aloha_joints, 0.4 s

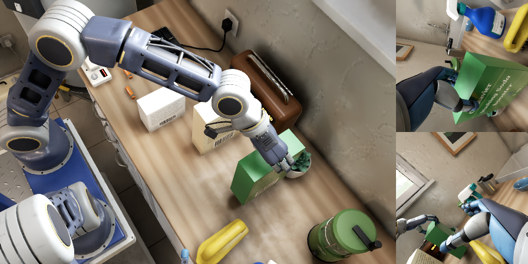R joints 96 16 4 142 89 90 -60, 403 -402 243, 81 57 9, 58 -81 -10, 81, tips 13 -10 103, 18 89 104, 3 90 105, -11 90 102. L joints -21 27 26 84 6 30 -62, 658 -287 234, 41 0 -91, 0 100 0, 54, tips 13 -6 105, 18 -73 105, 4 -73 106, -10 -73 102. Torso joints 491. Camera 322 -438 964, 27 36 -89, 84 -55 4
[-0.370, 0.471, 0.450, 1.466, 0.099, 0.525, -1.079, 0.67, 0.013, -0.006, 0.105, 0.018, -0.073, 0.105, 0.004, -0.073, 0.106, -0.010, -0.073, 0.102, 1.677, 0.278, 0.067, 2.483, 1.556, 1.574, -1.052, 1.00, 0.013, -0.010, 0.103, 0.018, 0.089, 0.104, 0.003, 0.090, 0.105, -0.011, 0.090, 0.102, 0.491]

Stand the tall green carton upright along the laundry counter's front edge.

[-0.342, 0.388, 0.478, 1.586, 0.128, 0.483, -1.082, 0.48, 0.011, -0.044, 0.095, 0.017, -0.049, 0.102, 0.003, -0.060, 0.103, -0.010, -0.068, 0.102, 1.677, 0.280, 0.066, 2.483, 1.555, 1.574, -1.055, 1.00, 0.013, -0.010, 0.103, 0.018, 0.089, 0.104, 0.003, 0.090, 0.105, -0.011, 0.090, 0.102, 0.491]
